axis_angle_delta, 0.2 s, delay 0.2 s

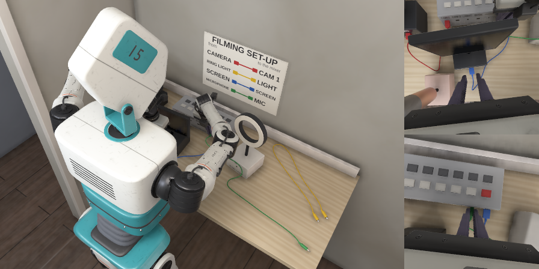R 616 27 830, 30 0 -95, -1 -100 0, 11. L 392 154 913, 24 3 -97, 9 -100 0, 29. Base. Camera -405 -581 2049, 58 38 -72, 56 -82 2

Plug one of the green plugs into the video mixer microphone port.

right position: 0.1 0.0 0.3; rotation: -0.73 0.68 -0.02 0.5; gripper: 3.0
left position: 0.0 0.0 0.0
base: 0.0 0.0 0.0
